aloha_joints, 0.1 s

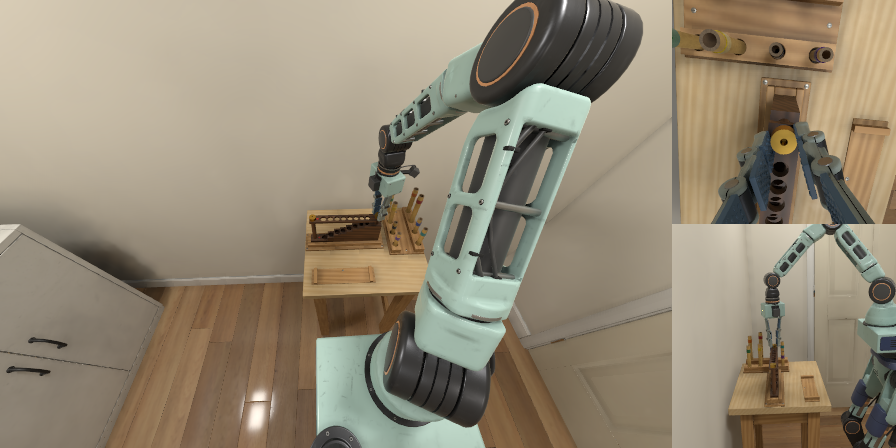R joints 25 33 24 108 -19 43 -100, 501 -49 177, 0 -1 -100, -94 -34 0, 23. Torso joints 410. Base. Camera -5 131 760, 62 -4 -78, -6 -100 0
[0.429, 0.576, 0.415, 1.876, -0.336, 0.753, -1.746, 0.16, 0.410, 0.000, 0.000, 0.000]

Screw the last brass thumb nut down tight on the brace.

[0.329, 0.555, 0.289, 1.881, -0.241, 0.730, -1.315, 0.09, 0.410, 0.000, 0.000, 0.000]
